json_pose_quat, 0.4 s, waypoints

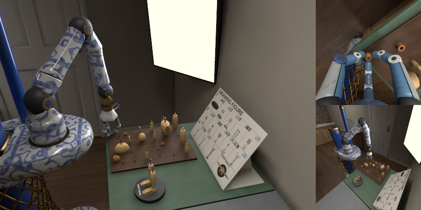R 305 218 32, -1 0 -100, 41 -91 0, 21, tips 0 -18 147, 16 9 146, -17 10 147. Base. Camera 332 -933 828, 18 85 -49, 98 -21 -2
{"arm": {"position": [0.305, 0.218, 0.032], "rotation": [0.000, 0.978, 0.209, -0.003], "gripper": 0.021, "thumb": [0.000, -0.018, 0.147], "index": [0.016, 0.009, 0.146], "middle": [-0.017, 0.010, 0.147]}, "base": [0.000, 0.000, 0.000]}

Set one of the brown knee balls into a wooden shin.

{"arm": {"position": [0.306, 0.218, 0.027], "rotation": [-0.001, 0.979, 0.206, -0.001], "gripper": 0.001, "thumb": [0.000, -0.009, 0.144], "index": [0.004, 0.002, 0.142], "middle": [-0.006, 0.003, 0.142]}}
